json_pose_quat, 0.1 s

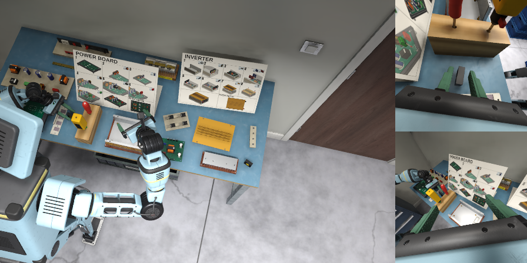R 428 -413 379, 59 58 -57, 71 -71 1, 110. L 504 -26 42, -14 -70 -70, -98 19 0, 36. Base. Camera -67 -705 1738, 35 1 -94, 20 -98 6
{"right": {"position": [0.428, -0.413, 0.379], "rotation": [0.173, -0.819, -0.340, -0.429], "gripper": 0.110}, "left": {"position": [0.504, -0.026, 0.042], "rotation": [0.299, 0.586, -0.711, 0.248], "gripper": 0.036}, "base": [0.000, 0.000, 0.000]}

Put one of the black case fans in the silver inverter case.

{"right": {"position": [0.428, -0.413, 0.378]}, "left": {"position": [0.504, -0.026, 0.043], "gripper": 0.000}}
